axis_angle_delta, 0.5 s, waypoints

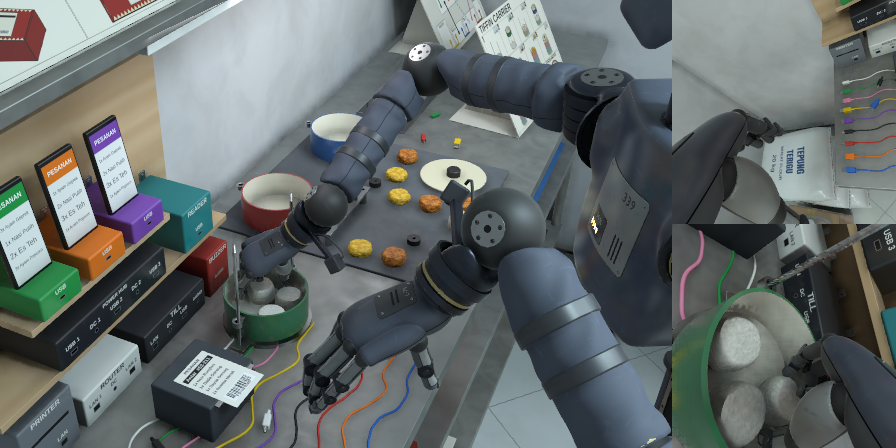R 595 -308 39, 11 -32 -94, 95 31 0, 40, tips 15 9 125, 15 84 126, 6 43 74, -10 41 66, -22 40 59. L 475 270 374, 0 0 -100, -100 0 0, 96, tips 15 12 123, 21 -106 124, 4 -106 125, -13 -107 122, -28 -104 102. Base. Camera 575 861 973, -8 -82 -56, -100 8 2

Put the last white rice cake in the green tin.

right position: 0.0 0.0 2.3; gripper: 4.0; thumb: 0.0 0.0 0.0; index: 0.0 0.0 0.0; middle: 0.0 0.0 0.0; ring: 0.0 0.0 0.0; little: 0.1 0.0 0.1
left position: 0.0 0.0 0.0
